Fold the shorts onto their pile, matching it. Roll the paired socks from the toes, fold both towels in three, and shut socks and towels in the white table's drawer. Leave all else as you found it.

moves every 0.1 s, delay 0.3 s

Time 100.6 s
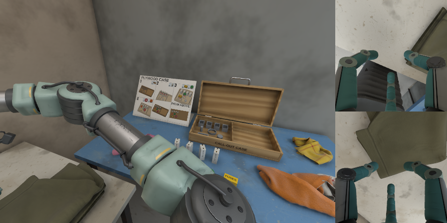C525 R373591297500600501542500409060t500462647i533519647m467519647e436540330 L395583237492600503430492571061t500538647i533481646m467481647e398532166 E424525

hold
hold
hold
hold
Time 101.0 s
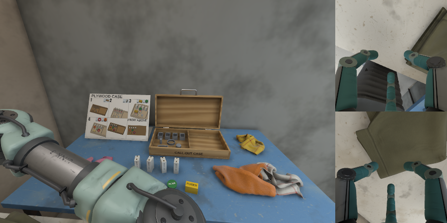C522 R364592273500600501557500418060t500462647i533519647m467519647e419541316 L395584218492600501418492557061t500538647i533481646m467481647e411533149 E414522

hold
E501500
E509500
E525500
E546500
E570500
E593500
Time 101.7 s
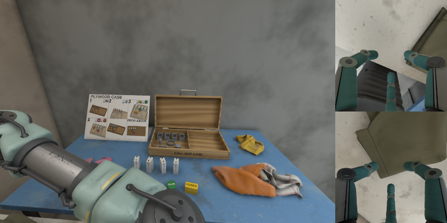C521 R365592277500600501555500416060t500462647i533519647m467519647e421541319 L395584221492600501420492560061t500538647i533481646m467481647e409533151 E416522

E615500
E635500
E652500
E667500
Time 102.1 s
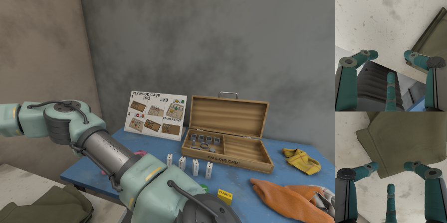C522 R388592320500600501524500403060t500462647i533519647m467519647e455541340 L398584257492600504444492583061t500538647i533481646m467481647e388533186 E435522

E678500
E686500
E691500
E692500
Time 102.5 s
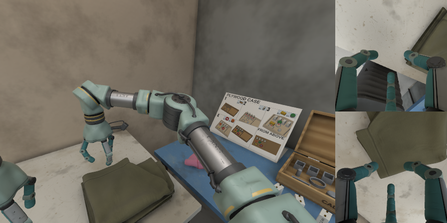C522 R467592370500600500458500409060t500462647i533519647m467519647e533541344 L437584315497600508508492599061t500538647i533481646m467481647e385533266 E474522

E689500
E683500
E674500
E661500
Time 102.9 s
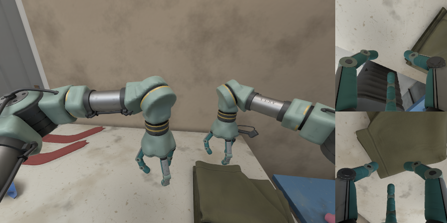C522 R578592351501600500406500467060t500462647i533519647m467519647e605541287 L517584335503600508577492564061t500538647i533481646m467481647e445533338 E519522

E646500
E627500
E606500
E583500
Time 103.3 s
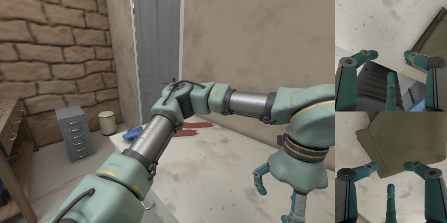C522 R638592273500600500406500535060t500462647i533519647m467519647e617541206 L581584300508600504600492499061t500538647i533481646m467481647e528533348 E560522

E559500
E535500
hold
hold
